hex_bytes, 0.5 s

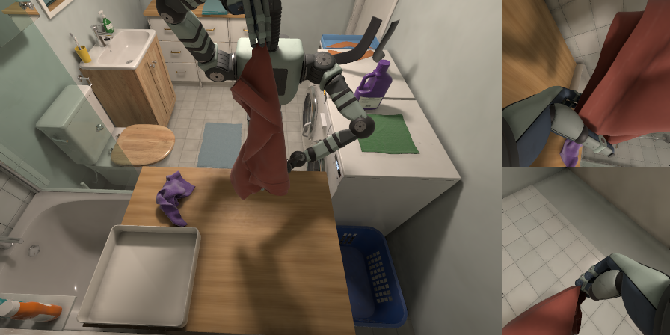R 25 219 451, 26 63 -73, 23 -78 -58, 0, tips 6 39 102, 17 38 104, 2 48 108, -11 38 103. L 26 762 514, -90 -42 -7, 19 -54 82, 81, tips 13 11 103, 18 -87 105, 3 -89 106, -11 -90 102. Base. Camera 1821, 0 81 58, 100 0 0

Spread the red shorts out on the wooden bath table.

800800800800800800FFF800800800800800800800800800800800800800800800800800800000800800800800800800800800800800800800800800800
